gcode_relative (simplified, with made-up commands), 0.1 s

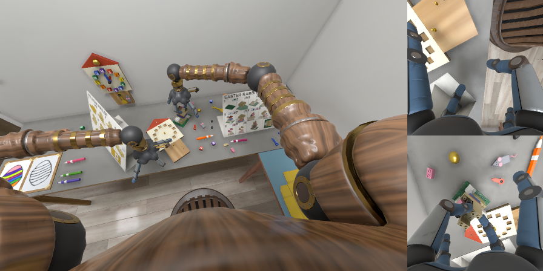R 736 20 130, 0 -1 -100, -75 66 0, 25, tips 0 -21 178, 116 0 177, 0 24 178, -121 0 175. L 413 221 103, 0 0 -100, -68 -73 0, 80, tips 0 49 179, 143 0 160, 0 -50 179, -146 0 158. Base. Camera 100 -10 857, 48 -9 -87, -18 -98 0

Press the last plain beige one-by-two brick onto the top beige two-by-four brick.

T1 G91 G1 X0.3 Y0.6 Z-0.5 A0.0 B0.0 C0.0 S10.1
T2 G91 G1 X0.0 Y0.0 Z0.0 A0.0 B0.0 C0.0 S79.0
